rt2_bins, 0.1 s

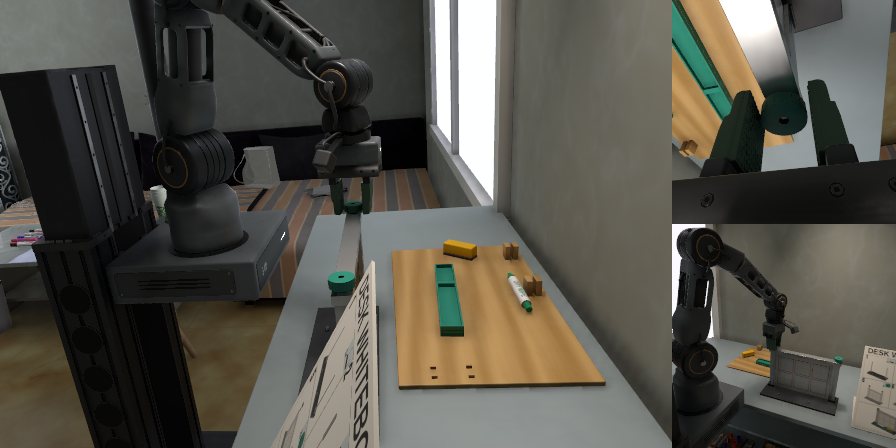R 369 -133 210, 0 0 -100, -100 8 0, 35. Base. Camera 444 -902 446, -13 94 -33, 99 11 -9

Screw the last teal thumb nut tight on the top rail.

0 128 128 128 128 128 171 161 128 128 128
